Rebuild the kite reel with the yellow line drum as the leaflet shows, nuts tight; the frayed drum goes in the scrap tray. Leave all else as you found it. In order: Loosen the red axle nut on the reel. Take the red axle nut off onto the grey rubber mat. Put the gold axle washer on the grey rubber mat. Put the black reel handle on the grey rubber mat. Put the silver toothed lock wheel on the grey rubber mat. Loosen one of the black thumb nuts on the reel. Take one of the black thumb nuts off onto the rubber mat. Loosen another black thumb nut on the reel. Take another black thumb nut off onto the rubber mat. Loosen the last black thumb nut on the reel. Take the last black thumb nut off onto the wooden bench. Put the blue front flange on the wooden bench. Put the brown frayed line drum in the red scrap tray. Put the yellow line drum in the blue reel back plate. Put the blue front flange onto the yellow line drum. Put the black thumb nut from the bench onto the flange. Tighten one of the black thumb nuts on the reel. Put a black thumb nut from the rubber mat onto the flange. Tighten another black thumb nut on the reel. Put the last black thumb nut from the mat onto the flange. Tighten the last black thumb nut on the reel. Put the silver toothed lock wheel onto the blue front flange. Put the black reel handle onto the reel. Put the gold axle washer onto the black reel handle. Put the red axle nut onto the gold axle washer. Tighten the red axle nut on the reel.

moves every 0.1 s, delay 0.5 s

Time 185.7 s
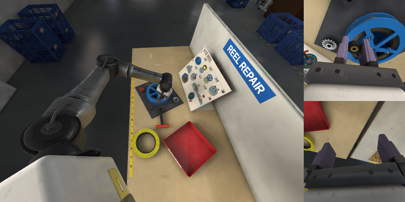C560 R599597201500600500561500421094e593559120 L522661347500600500424500565026e444591351 E552560

L508507492500549500500
L508508492500548500500
L508509492500548500500
L508514492500547500500
L507520493500544500500
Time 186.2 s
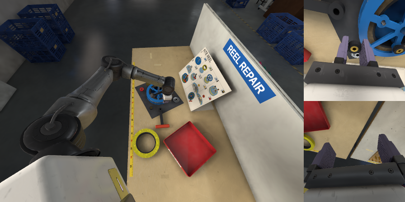C560 R599597201500600500561500421094e593559120 L526665343500600500509500600026e450592350 E552560

L505526495500529500500
L502529498500513500500e509512494
L500525500e506510495
L500517500e504506497
L499508500
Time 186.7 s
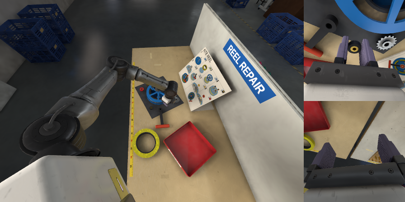C560 R599597201500600500561500421094e593559120 L530669339500600500577500564026e455593349 E552560

hold
hold
hold
L500500500500500500515
hold
